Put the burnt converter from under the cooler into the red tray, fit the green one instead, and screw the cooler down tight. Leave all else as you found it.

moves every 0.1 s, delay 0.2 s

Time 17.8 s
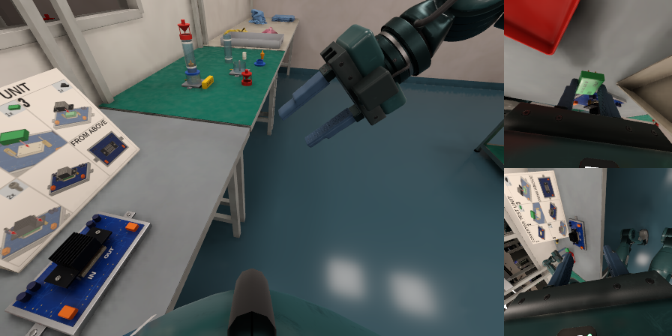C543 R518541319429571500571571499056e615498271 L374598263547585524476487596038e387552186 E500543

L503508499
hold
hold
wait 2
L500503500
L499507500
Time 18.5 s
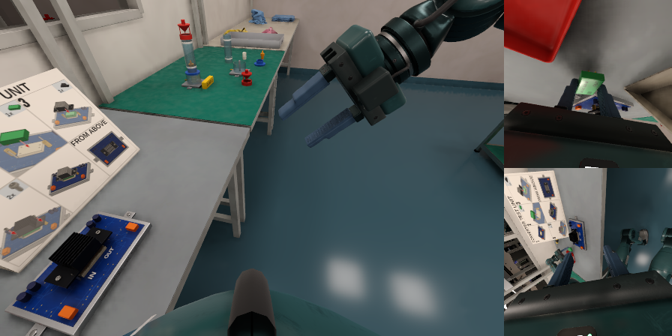C543 R518541319429571500571571499056e615498271 L377603263548585523477487596038e388555185 E500543

L499510501
L500511501501500501500
L500509501
L500506500
hold
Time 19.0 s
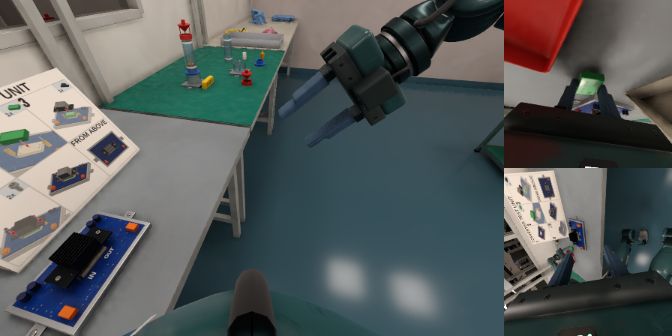C543 R518541319429571500571571499056e615498271 L376608263548585523478486596038e388555186 E500543

hold
hold
L500503500500500500512
hold
hold
hold
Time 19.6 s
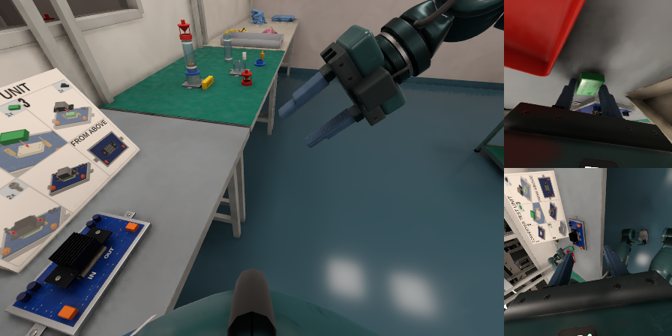C543 R518542319429571500571571499056e615498271 L376609263548585524477486596046e388555186 E500543

hold
hold
L496494498
L493487497500500500506
L489480495
L485475493499499500500e498496501
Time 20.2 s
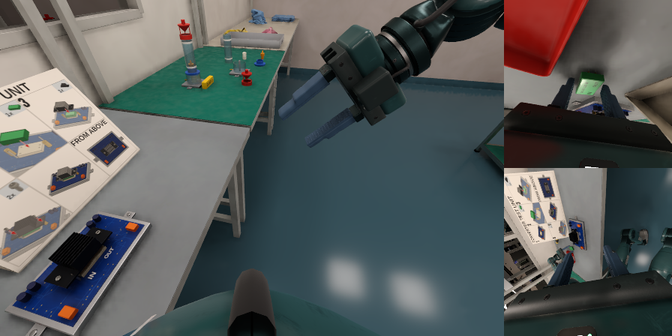C543 R518541319429571500571571499056e615498271 L375607262548585524477486596050e388555185 E500543

L478472493495496503500
L470472494491492507500
L462481499490490508500
L455491504490490509500e482487521
L451498508490490509500e481489525
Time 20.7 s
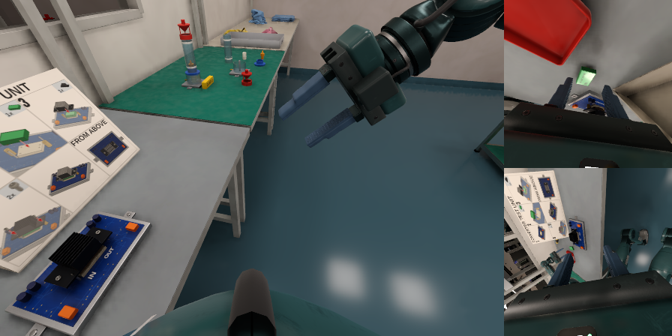C543 R518541319429571500571571499056e615498271 L363594259540590520470492595056e386550187 E500543

L450500509491489510500e481490528
L451500509492489510500e482490529
L451500509492489510500e484491530
L450500509492489511500e486492530
L450500509493489512500e486492533
